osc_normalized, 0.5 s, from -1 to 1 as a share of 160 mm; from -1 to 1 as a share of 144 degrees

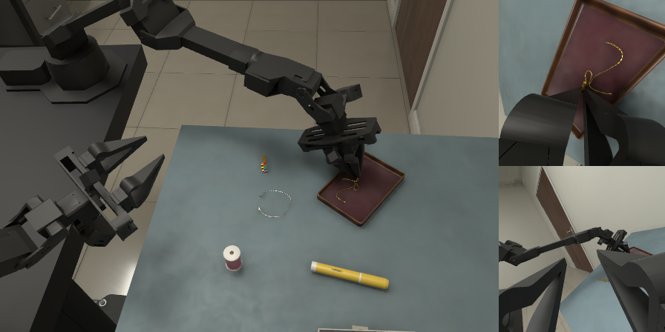R 365 57 215, 69 72 5, 72 -67 -18, 40. L 694 177 23, 48 -23 -85, -77 35 -53, 4. Camera 556 -312 633, -9 63 -77, 100 6 -7

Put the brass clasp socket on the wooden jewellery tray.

[0.000, -0.002, 0.002, 0.000, 0.000, 0.000, -0.21, 0.009, -0.004, -0.040, -0.001, -0.003, 0.000, 0.99]
